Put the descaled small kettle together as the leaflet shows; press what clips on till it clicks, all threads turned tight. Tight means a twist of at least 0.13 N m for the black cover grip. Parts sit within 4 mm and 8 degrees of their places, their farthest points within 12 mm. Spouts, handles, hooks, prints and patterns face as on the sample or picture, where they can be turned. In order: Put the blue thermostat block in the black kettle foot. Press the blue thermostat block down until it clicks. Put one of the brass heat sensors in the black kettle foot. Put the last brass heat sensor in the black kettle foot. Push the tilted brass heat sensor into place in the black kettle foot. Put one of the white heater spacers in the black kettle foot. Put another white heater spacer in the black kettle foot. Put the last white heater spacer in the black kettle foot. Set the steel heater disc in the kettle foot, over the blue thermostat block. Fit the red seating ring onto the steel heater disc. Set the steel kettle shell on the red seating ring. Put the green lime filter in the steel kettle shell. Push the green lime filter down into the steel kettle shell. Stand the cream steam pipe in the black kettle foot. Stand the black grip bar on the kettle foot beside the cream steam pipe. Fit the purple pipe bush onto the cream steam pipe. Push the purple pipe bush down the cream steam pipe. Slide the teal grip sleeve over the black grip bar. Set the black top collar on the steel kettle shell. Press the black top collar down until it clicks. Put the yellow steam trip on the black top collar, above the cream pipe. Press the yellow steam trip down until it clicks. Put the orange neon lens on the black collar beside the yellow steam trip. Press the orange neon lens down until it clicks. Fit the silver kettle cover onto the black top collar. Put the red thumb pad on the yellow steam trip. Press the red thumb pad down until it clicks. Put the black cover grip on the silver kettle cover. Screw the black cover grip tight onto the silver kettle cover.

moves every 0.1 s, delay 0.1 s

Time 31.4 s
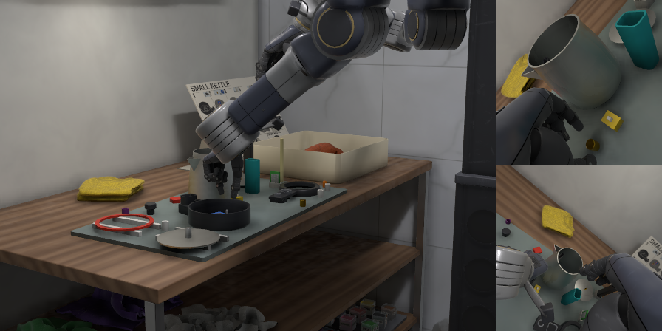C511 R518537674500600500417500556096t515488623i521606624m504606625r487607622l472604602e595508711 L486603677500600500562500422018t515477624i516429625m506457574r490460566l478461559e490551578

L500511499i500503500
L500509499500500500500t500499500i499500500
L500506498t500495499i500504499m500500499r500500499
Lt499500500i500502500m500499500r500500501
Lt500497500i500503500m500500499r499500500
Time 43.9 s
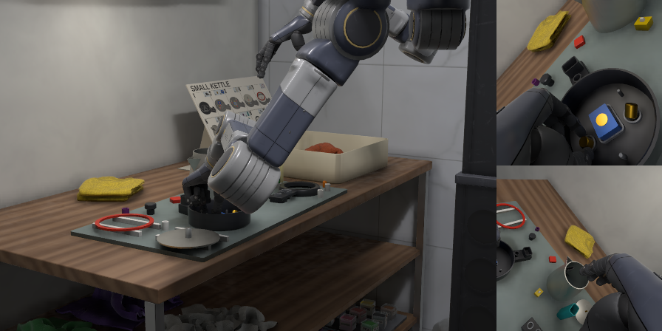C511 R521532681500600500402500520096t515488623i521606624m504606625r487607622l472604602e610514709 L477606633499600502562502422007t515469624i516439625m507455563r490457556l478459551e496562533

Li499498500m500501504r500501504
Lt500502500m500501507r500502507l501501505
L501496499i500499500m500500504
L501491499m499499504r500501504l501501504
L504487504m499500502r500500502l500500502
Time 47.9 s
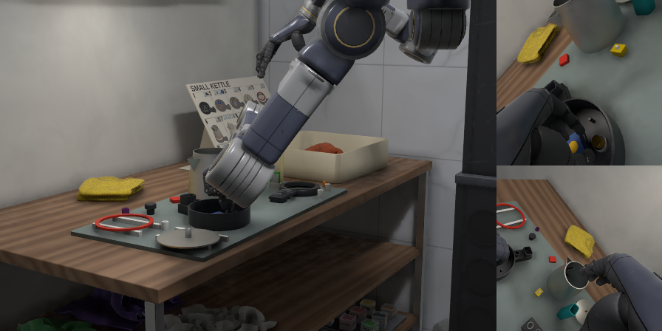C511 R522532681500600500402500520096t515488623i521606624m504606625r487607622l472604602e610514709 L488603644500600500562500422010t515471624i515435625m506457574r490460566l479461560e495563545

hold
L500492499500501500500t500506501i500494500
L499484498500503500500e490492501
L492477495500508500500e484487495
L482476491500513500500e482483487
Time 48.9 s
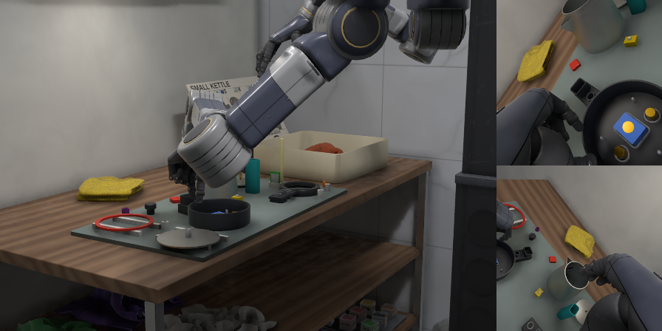C511 R521532681500600500402500520096t515488623i521606624m504606625r487607622l472604602e610514709 L465596633500600499531499405018t515477625i515430626m506457574r490460566l479461560e484550531

L463509483501514500500
L477512489501511500500
L491514495500506500500
L499510499500503500500
hold
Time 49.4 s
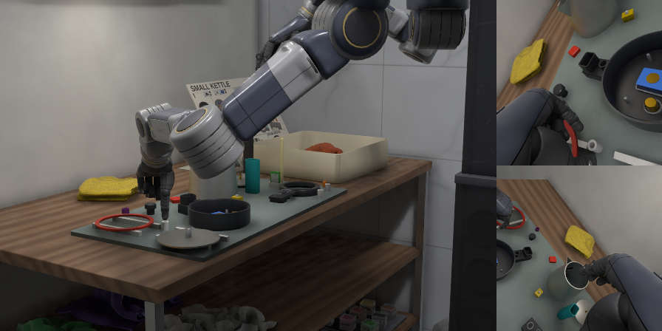C511 R521532681500600500402500520096t515488623i521606624m504606625r487607622l472604602e610514709 L453602629501600500515500401018t515477625i515430626m506457574r490460566l479461560e482548530

hold
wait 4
L502499500
hold
hold
hold
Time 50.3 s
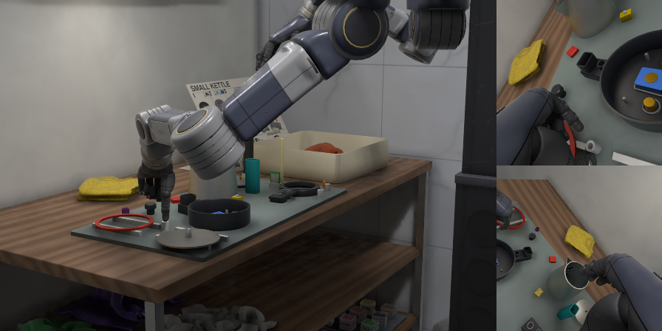C511 R521532681500600500402500520096t515488623i521606624m504606625r487607622l472604602e610514709 L454602629500600500515500401018t515477625i515430626m506457574r490460566l479461560e482548530

L501504499t500496499i500502499
L501509498t500491499i500506499m500500499r500500499l500500499
L501511498t500497500i500501500m500499500r499500500l501500500
L500510498t500495499i500504500m500500499r500500499l500500499
L500506498t500502500i500501500m500500501r500500501l500500501
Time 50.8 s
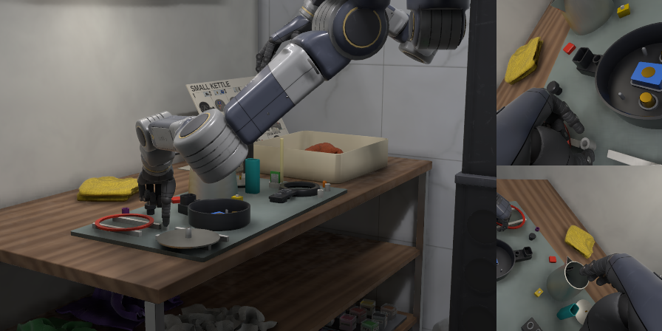C511 R521532681500600500402500520096t515488623i521606624m504606625r487607622l472604602e610514709 L454607629500600500515500401011t515471624i516433625m506456574r490460566l479461559e484550530

L501502499t500498499i500503499m500501500r501500500l500500501
Lt499503501i499500501m500500501r500500501
Li499499501
Lt500498501i500501501
Lt500495500i500506500
Lt500494500i500507500
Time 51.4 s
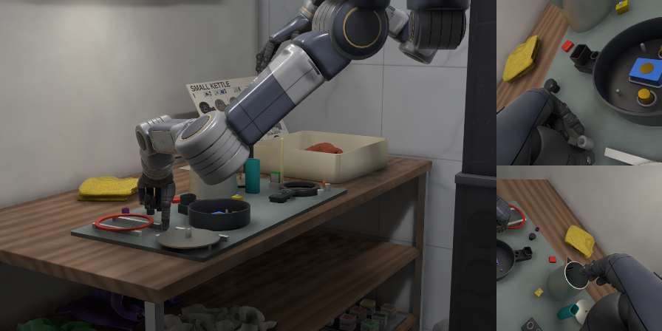C511 R521532681500600500402500520096t515488623i521606624m504606625r487607622l472604602e610514709 L454607628500600500515500401008t515470625i515436626m506457574r490460566l479461560e484550530

Lt500494500i501507500
Lt500495500i501507500
Lt500498499i500503499
Lt501494497i501508497m500500499r500500499l500500499
Lt501488496i502512495m500500497r500500497l501500497
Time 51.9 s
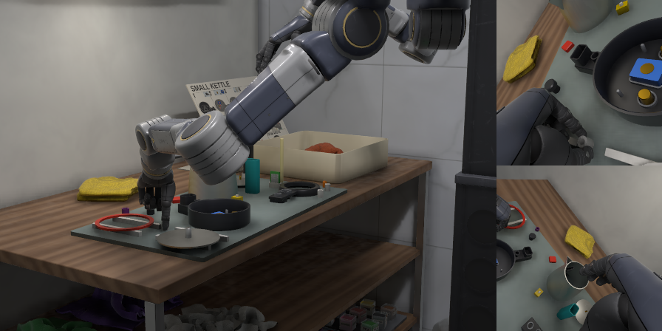C511 R521532681500600500402500520096t515488623i521606624m504606625r487607622l472604602e610514709 L454607628500600500515500401003t515467625i516442626m506456574r490460566l479461560e484550530

L501498499t501486495i502513495
L501492499m500500497r500500497l501499497e495494500
L501483500m500500497r500500497l501500497
L506471503m500500497r500500497
L513464507m500500497r500500497l500500498
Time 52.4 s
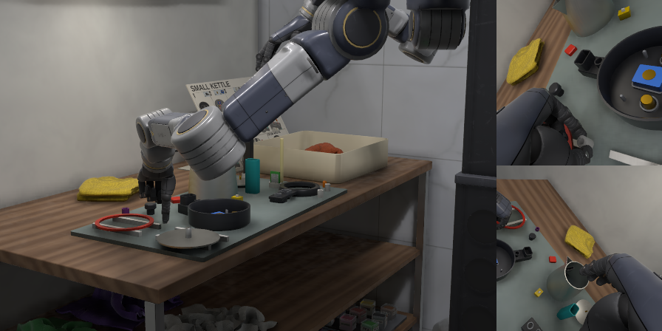C511 R521532681500600500402500520096t515488623i521606624m504606625r487607622l472604602e610514709 L455600629500600500515500401001t515466624i516442625m506456569r490460561l479461555e482547530

L526473515
L536488522m500500497r500499497l500500498e495498513
L535505521e499504515
L526516515t502487496m500500497r500499498l500499498
L515519508
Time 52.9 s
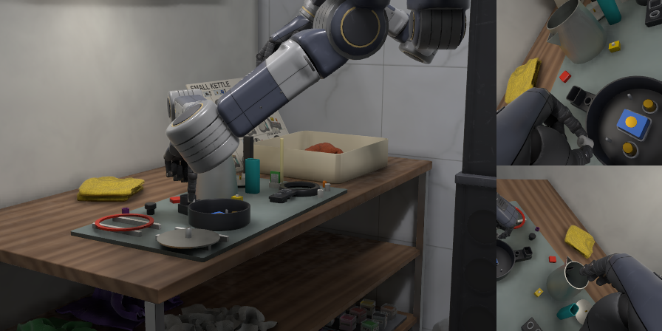C511 R522532681500600500402500520096t515488623i521606624m504606625r487607622l472604602e610514709 L470596639500600500515500401001t515465624i516442625m507456566r490459558l479460552e481547535

L506517502m500500497r499499499
L502510499
Lm500499498r500499499l500499499
R501499499
hold
Lr499498499
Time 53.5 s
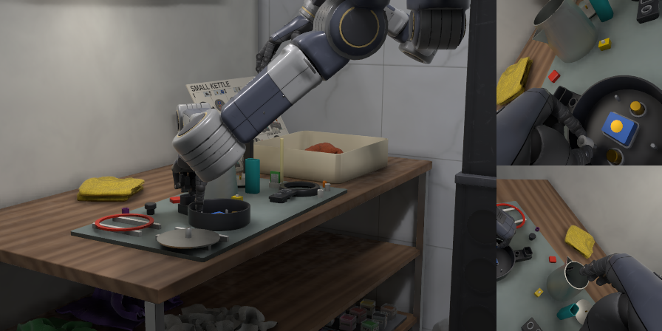C511 R522532681500600500402500520096t515488623i521606624m504606625r487607622l472604602e610514709 L471601639500600500515500401002t515466624i516442625m507455562r490458556l478459551e483550536

L500501500502500500500
L500503499504500501500
L500506498
L501509499
L501509499
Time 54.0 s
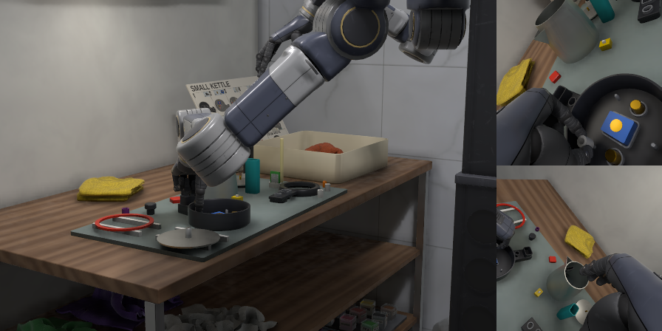C511 R522531681500600500402500520096t515488623i521606624m504606625r487607622l472604602e610514709 L471604639500600504515504401002t515466624i516442625m507455562r489457556l478458551e485552534

L500508499
hold
L501501500
hold
hold
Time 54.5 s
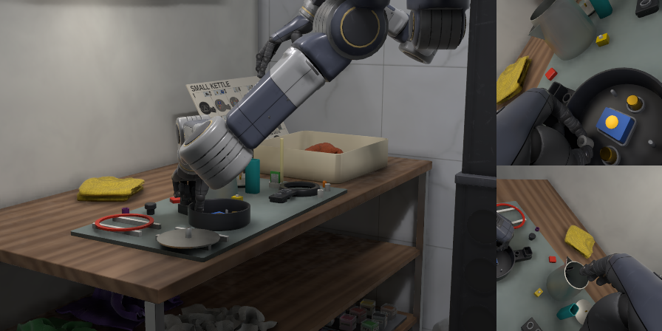C511 R521532681500600500402500520096t515488623i521606624m504606625r487607622l472604602e610514709 L471606640500600504515504401002t515466624i516442625m507455562r489457556l478458551e485553535

R504500504 Lt501490498i502510497
R509500511 Lt500497499i500503499
R517499523 L501499499t500501500i500499500
R524499534e532510491 L501498499t500502500i499498500
R527499538e533510489 L501492499t500503500i499497500
